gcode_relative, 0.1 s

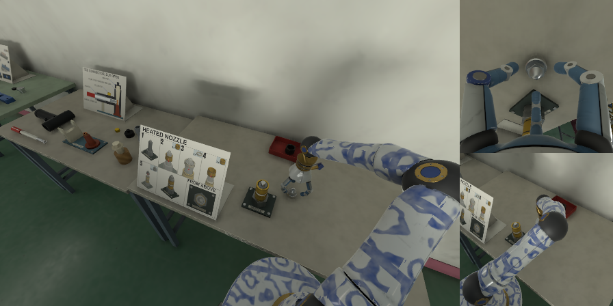R 536 -17 55, 0 0 -100, -100 1 0, 66, tips 0 -41 146, 35 21 146, -36 20 146. Base. Camera 20 167 752, 69 14 -71, 20 -98 0

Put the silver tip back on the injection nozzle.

G91 G1 X0.3 Y-0.1 Z-8.4 A0.0 B0.0 C0.0 S52.5
M100 (thumb) 0.0 5.7 -1.5
M100 (index) -7.1 -4.1 -2.0
M100 (middle) 7.1 -4.1 -2.0
